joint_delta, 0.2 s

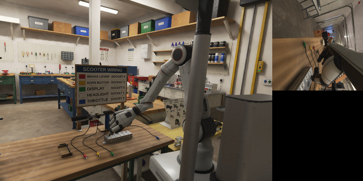R joints -12 14 130 -82 -68 14, 467 304 79, 44 47 -77, -59 79 15, 11, tips 24 43 155, 25 90 156, 9 62 105, -14 57 93, -30 55 85. Torso joints 512. Camera -478 556 522, 91 -38 -16, -38 -92 5

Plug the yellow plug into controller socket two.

R464485477436532648501t500499500i500500501m499500500r500501499l500500500
